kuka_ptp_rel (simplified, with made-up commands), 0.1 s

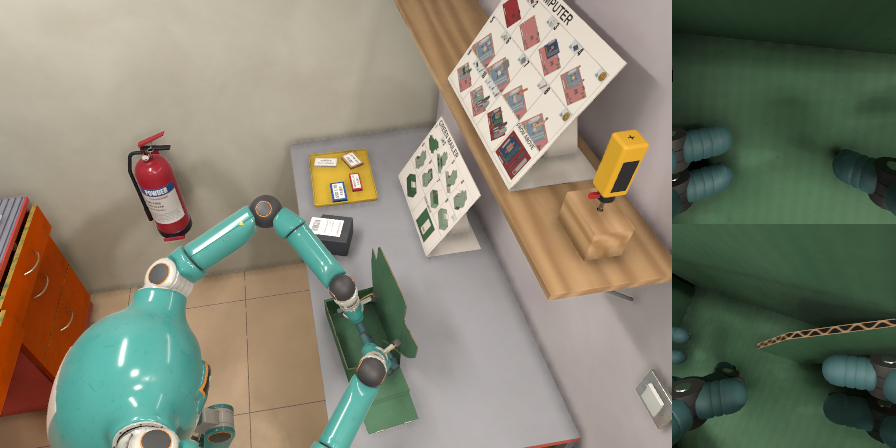R joints 94 36 -49 75 -97 60 -70, 642 66 38, 21 67 -71, 55 -68 -47, 39, tips 0 -28 129, 12 28 130, -12 28 130. L joints 134 56 -116 92 -82 60 -18, 603 167 11, 21 8 -98, 21 -98 -3, 54, tips 0 35 134, 12 -36 136, -12 -36 136. Torso joints 359. Base. Camera 489 -701 1404, 5 68 -73, 99 -13 -5

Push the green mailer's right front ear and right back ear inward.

R: PTP_REL {A1 0.08, A2 -0.15, A3 0.05, A4 -0.31, A5 0.06, A6 -0.01, A7 -0.19}
R: GRIP(40.0)
L: PTP_REL {A1 0.05, A2 -0.08, A3 0.01, A4 0.02, A5 -0.01, A6 0.06, A7 0.10}
L: GRIP(57.3)
L: SET_thumb({thumb_x 0.0, thumb_y 1.5, thumb_z 0.2})
